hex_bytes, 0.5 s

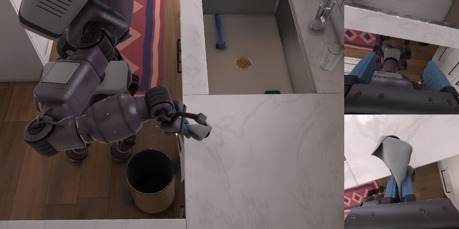R 24 963 542, 41 91 3, -16 11 -98, 7. L 72 781 1043, 0 100 0, 1 0 -100, 94. Camera 1971, -1 85 52, 100 1 0

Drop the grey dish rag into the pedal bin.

2C28B8A2A91D8268EFEA98017FF800800800800000
